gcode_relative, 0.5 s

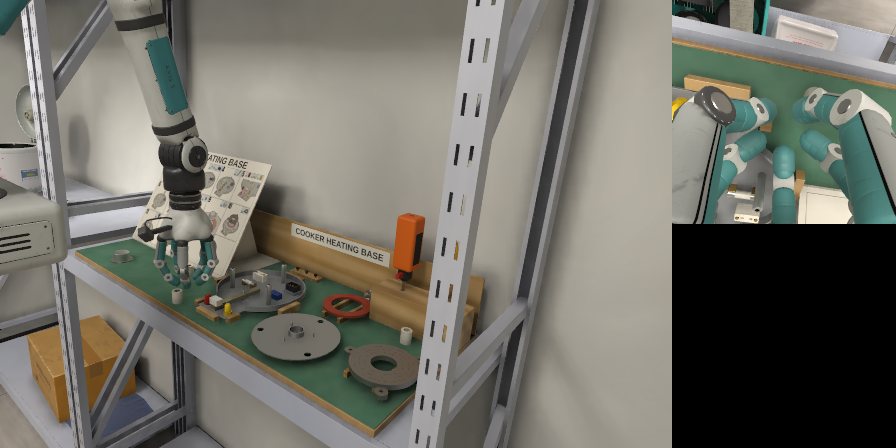R 432 34 75, 0 -1 -100, 68 73 -1, 28, tips 0 -22 146, 22 -6 146, 12 17 146, -13 18 147, -22 -7 146. Base. Camera -56 -703 451, 77 58 -28, 62 -78 6

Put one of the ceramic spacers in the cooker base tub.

G91 G1 X-6.1 Y22.2 Z-4.0 A0.2 B0.1 C-9.2 S28.0
